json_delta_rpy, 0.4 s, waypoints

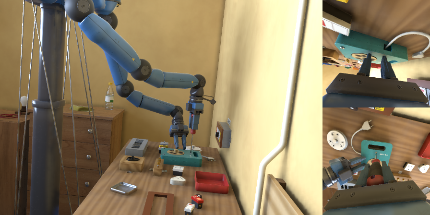R 579 118 186, -1 -1 -100, 37 -93 0, 33. L 527 174 60, 19 -68 -70, 96 26 1, 29. Base. Camera 532 -1525 489, -7 99 -14, 99 9 9

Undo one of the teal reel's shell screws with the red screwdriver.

{"right": {"position": {"x": 0.2, "y": 0.0, "z": 2.6}, "rotation": {"roll": 0.0, "pitch": 0.0, "yaw": -12.0}, "grip": 0.00}, "left": {"position": {"x": -0.2, "y": 0.0, "z": -1.6}, "rotation": {"roll": 0.1, "pitch": 0.1, "yaw": -0.1}}, "base": {"forward": -0.1, "left": 0.0, "turn_left": 0.0}}
